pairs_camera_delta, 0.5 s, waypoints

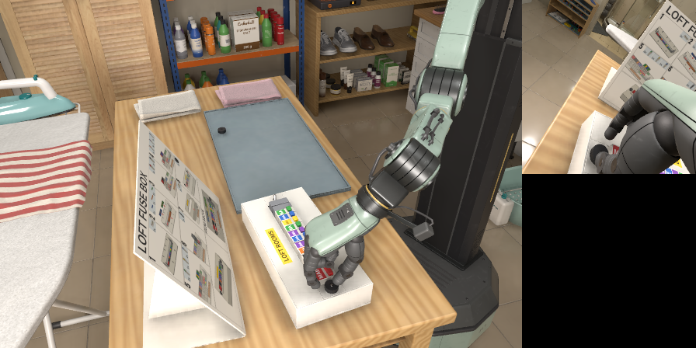R 128 195 820, 1 82 57, -99 9 -10, 8, tips 19 41 146, 20 84 151, 8 52 87, -13 48 80. Base. Camera 735, -5 -81 -59

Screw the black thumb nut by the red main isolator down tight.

position x=+3 y=-6 z=-4 rotation rx=+0.2 ry=-5.9 rz=-4.4 grip=+14 thumb thumb_x=+1 thumb_y=-14 thumb_z=+3 index index_x=-1 index_y=+0 index_z=+0 middle middle_x=+0 middle_y=+0 middle_z=+3 ring ring_x=+0 ring_y=+0 ring_z=+0 | base forward=+0 left=+0 turn_left=+0.0
